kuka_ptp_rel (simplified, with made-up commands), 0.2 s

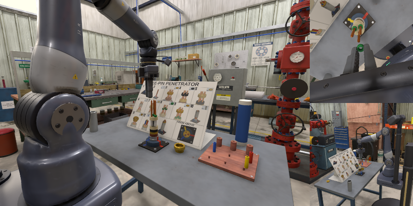R joints -7 14 93 0 72 -143, 430 47 243, 0 -1 -100, -49 -87 1, 13. Torso joints 421. Base. Camera -39 -364 319, 76 62 -18, 63 -78 -1

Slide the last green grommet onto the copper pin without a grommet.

PTP_REL {A1 0.01, A2 0.41, A3 -0.09, A4 0.00, A5 -0.31, A6 0.00}
GRIP(8.3)
